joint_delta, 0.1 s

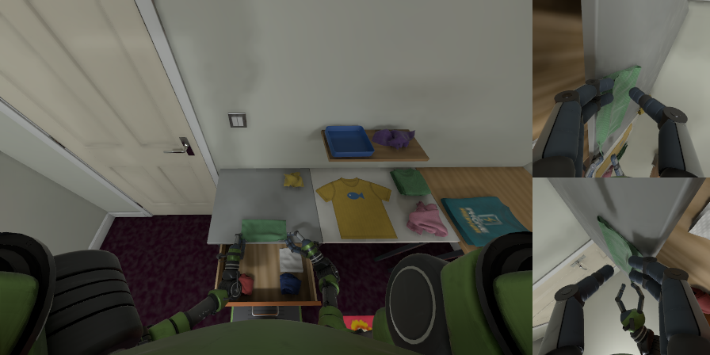R joints 23 -21 68 -56 73 -115, 370 -117 843, 58 69 -42, -61 4 -79, 20, tips 0 -19 145, 12 18 146, -12 18 146. L joints -49 -28 79 -123 -61 -32, 367 128 840, 81 -11 -58, 59 10 80, 21, tips 0 20 146, 12 -18 147, -12 -18 147. Torso joints 765. Base. Head 0 55. Camera 103 0 1760, 57 0 -82, 0 -100 0

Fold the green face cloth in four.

R582495502436552530500t500499500i500501500m500500500 L432483506552449480500t500500500i500500499m500500501 B500500500
